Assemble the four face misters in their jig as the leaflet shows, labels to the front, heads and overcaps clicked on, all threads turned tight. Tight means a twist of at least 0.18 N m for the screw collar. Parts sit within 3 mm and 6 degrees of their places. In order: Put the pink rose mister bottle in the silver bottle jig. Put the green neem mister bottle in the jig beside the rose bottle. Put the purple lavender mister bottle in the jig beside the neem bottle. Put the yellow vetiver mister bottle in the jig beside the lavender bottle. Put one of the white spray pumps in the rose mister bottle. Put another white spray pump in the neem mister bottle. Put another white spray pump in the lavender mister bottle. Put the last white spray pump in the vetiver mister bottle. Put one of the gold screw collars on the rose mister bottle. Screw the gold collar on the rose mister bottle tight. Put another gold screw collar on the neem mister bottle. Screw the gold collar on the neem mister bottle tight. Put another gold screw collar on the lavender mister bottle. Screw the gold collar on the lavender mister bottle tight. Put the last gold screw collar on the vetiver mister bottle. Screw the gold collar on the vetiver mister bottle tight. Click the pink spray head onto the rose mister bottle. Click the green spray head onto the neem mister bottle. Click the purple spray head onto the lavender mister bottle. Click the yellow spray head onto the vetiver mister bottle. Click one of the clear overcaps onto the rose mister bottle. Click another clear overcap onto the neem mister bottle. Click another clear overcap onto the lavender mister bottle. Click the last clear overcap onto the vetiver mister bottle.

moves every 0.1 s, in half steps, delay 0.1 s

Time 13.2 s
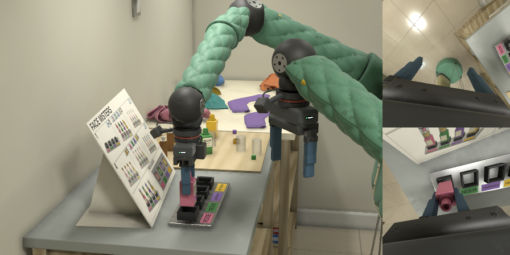C515 R496643622500600500520500598036e542544732 L549605558500600500459500591110e626606476

R504526503e488524486
R504518503e490522486
Re492518489
R502500500
hold
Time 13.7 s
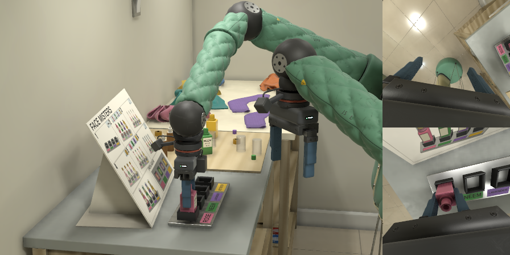C515 R496649622500600500519500598036e541546731 L549604558500600500459500591110e626605476

hold
R502498502500500500516
hold
hold
hold
